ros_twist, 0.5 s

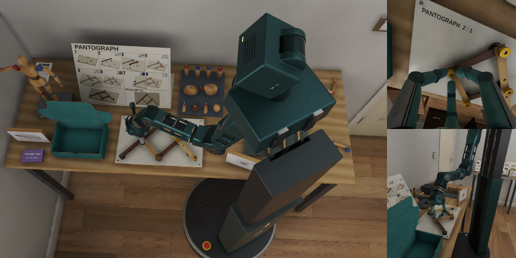R 406 267 861, 0 0 -100, -66 -75 0, 22, tips 0 -19 151, 17 10 151, -18 10 152. Base. Camera -245 355 2328, 36 -19 -92, -48 -88 0

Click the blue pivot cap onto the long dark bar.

twist: {linear: {x: -0.052, y: -0.181, z: 0.042}, angular: {x: 0.25, y: -0.07, z: 0.09}}
gripper: {position: 0.024}
thumb: {thumb_x: 0.000, thumb_y: -0.003, thumb_z: 0.002}
index: {index_x: 0.000, index_y: 0.000, index_z: 0.000}
middle: {middle_x: 0.000, middle_y: 0.000, middle_z: 0.000}
cmd_vel: {linear: {x: 0.000, y: 0.000}, angular: {z: 0.000}}
